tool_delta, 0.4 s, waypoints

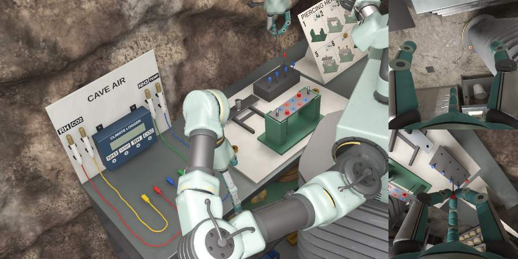R 183 890 1463, 0 100 0, 65 0 76, 6, tips 0 -11 146, 10 5 146, -9 5 146. L -57 813 685, 0 100 0, 50 0 86, 142, tips 0 82 147, 71 -41 147, -71 -41 147. Base. Camera 1159, -10 67 73, 99 14 0

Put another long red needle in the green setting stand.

R380396488500500454494t500511494i485492491m514491491 L500500500500500500500 B500500500
